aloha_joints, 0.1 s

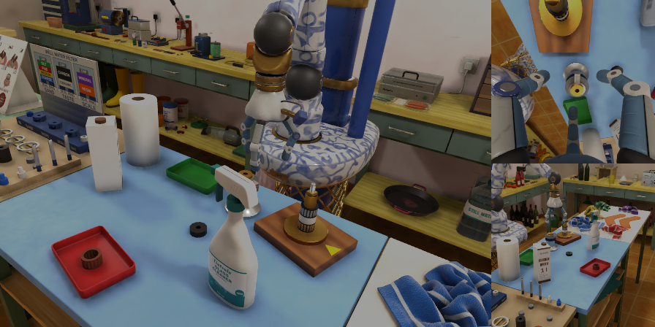R joints -14 9 0 117 1 55 59, 422 91 163, 0 1 -100, 69 -72 -1, 81, tips 0 -49 147, 42 24 147, -42 24 147. Torso joints 440. Base. Camera 1020 428 502, -75 -48 -47, -56 82 6
[-0.237, 0.150, 0.002, 2.034, 0.016, 0.952, 1.035, 0.57, 0.000, -0.049, 0.147, 0.042, 0.024, 0.147, -0.042, 0.024, 0.147, 0.440, 0.000, 0.000, 0.000]

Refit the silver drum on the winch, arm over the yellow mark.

[-0.175, 0.152, -0.036, 2.089, 0.015, 0.899, 0.935, 0.58, 0.000, -0.048, 0.147, 0.043, 0.025, 0.147, -0.043, 0.024, 0.147, 0.440, 0.000, 0.000, 0.000]
